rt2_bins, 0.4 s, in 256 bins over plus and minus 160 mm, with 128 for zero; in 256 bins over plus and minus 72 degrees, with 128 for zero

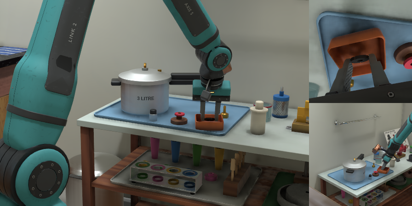R 633 -337 38, 34 4 -94, -13 99 0, 31. Camera -851 -455 488, 95 19 -27, 20 -98 1

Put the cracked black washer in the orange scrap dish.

0 128 128 123 128 128 128 193
